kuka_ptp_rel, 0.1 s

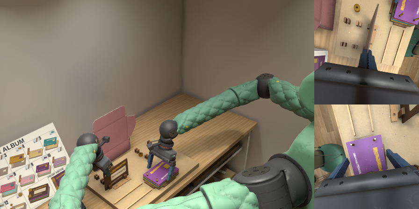R joints 84 12 -102 96 -90 59 -25, 672 230 888, -9 32 -94, 95 30 1, 110. L joints 60 71 -67 104 -87 72 -44, 732 455 939, 10 -33 -94, -95 -30 0, 3. Torso joints 716. Camera -368 818 1942, 75 -42 -51, -50 -87 -2

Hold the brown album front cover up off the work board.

R: PTP_REL {A1 0.42, A2 -0.32, A3 0.50, A4 -0.22, A5 0.50, A6 0.54, A7 0.03}
L: PTP_REL {A1 0.50, A2 0.08, A3 0.38, A4 0.09, A5 0.34, A6 0.78, A7 0.14}
L: GRIP(0.0)
